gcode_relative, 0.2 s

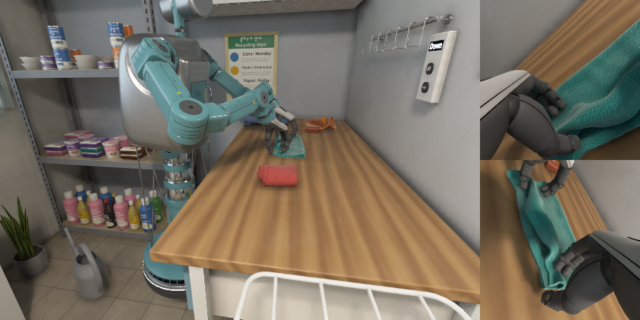R 462 -115 865, -1 0 -100, 77 64 -1, 36, tips 15 24 124, 21 74 125, 5 75 124. L 494 89 865, 0 0 -100, -100 -8 0, 43, tips 15 -18 124, 21 -77 125, 4 -75 125. Base. Camera 485 -1011 1163, -17 92 -36, 98 17 -2

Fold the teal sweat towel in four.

T1 G91 G1 X-1.5 Y-0.9 Z0.1 A0.0 B0.0 C0.0 S36.3
T1 M100 (middle) -0.2 -1.0 1.0
T2 G91 G1 X-2.8 Y0.1 Z0.0 A0.0 B0.0 C0.0 S40.2
T2 M100 (thumb) -0.5 -1.0 0.0
T2 M100 (index) -0.5 1.6 0.3
